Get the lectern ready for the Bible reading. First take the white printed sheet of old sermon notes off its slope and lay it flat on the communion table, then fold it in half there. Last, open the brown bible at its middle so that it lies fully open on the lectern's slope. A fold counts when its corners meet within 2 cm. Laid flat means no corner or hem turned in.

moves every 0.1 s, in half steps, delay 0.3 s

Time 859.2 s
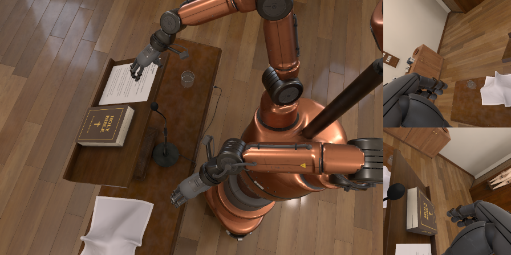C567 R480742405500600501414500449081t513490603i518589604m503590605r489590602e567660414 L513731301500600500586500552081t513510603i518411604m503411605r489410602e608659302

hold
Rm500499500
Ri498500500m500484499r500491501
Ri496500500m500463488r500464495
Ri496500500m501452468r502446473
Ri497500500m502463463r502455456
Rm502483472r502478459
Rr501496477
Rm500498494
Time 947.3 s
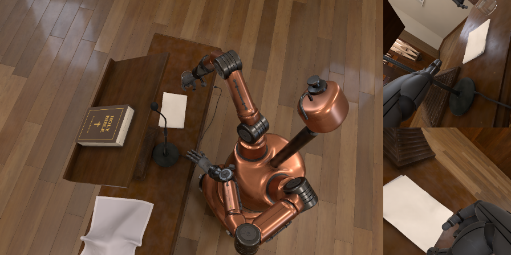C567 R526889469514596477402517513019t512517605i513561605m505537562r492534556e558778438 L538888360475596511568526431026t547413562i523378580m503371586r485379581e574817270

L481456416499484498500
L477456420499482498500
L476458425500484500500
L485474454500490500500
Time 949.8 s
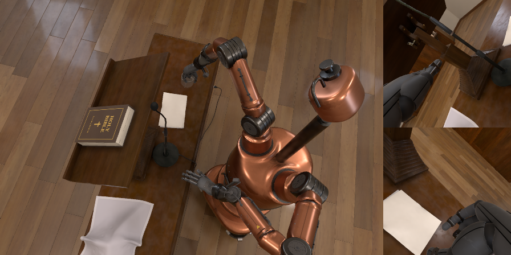C567 R526864469514596477402517513019t512517605i513561605m505537562r492534556e558755437 L533847328473596506580525446026t547413562i523378580m503371586r485379581e602773254

R500458500e500460500 L502458499e500460500
R500460500e500460503 L502458499e502460499
R500458500e501458502 L500456500e500458500
R503458500e500460500 L501458502e500458500
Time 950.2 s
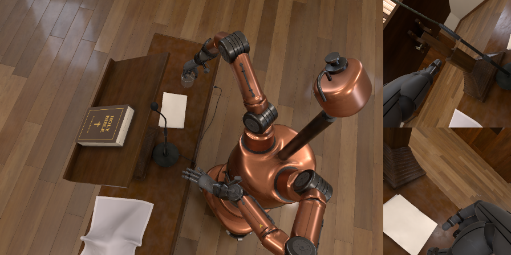C567 R526855469514596477402517513019t512517605i513561605m505537562r492534556e558746437 L533838328473596506580526446026t547413562i523378580m503371586r485379581e602764254

R503458500e500460500 L500460500e500460500
R500460500e498462501 L500462500e500462500
R500460500e498462501 L500460500e500460500
R500460500e498460501 L500460500e500460500
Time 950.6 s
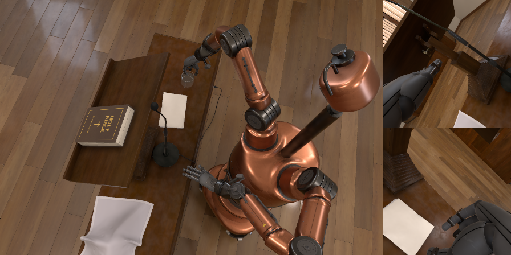C567 R526846469514596477402517513019t512517605i513561605m505537562r492534556e558737437 L533829328473596506580526446026t547413562i523378580m503371586r485379581e602755254

R500458500e500458500 L500456500e500458500
R500458500e500458500 L500458500e500458500
R500458500e500460500 L502460499e500460500
R500460500e500460500 L502460499e500462500
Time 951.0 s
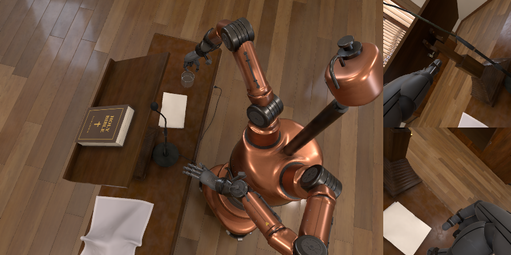C567 R526838469514596477402517513019t512517605i513561605m505537562r492534556e558728437 L533821328473596506580525446026t547413562i523378580m503371586r485379581e602746254

R500460500e500460503 L500460500e499462498
R502458499e498458501 L501458502e500460500
R502456499e500458500 L501456502e501456502
R500458500e500460500 L500458500e500458500
